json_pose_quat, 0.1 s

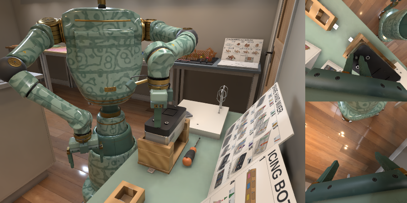R 387 -140 717, 0 0 -100, 0 100 0, 110. L 580 112 976, 0 -1 -100, -97 26 0, 18. Base. Camera 1118 -67 1283, -88 27 -38, 29 96 0
{"right": {"position": [0.387, -0.140, 0.717], "rotation": [0.001, 0.000, -1.000, -0.001], "gripper": 0.110}, "left": {"position": [0.580, 0.112, 0.976], "rotation": [0.005, 0.608, -0.794, 0.004], "gripper": 0.018}, "base": [0.000, 0.000, 0.000]}

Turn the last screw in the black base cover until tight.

{"left": {"position": [0.579, 0.113, 0.976], "gripper": 0.000}}
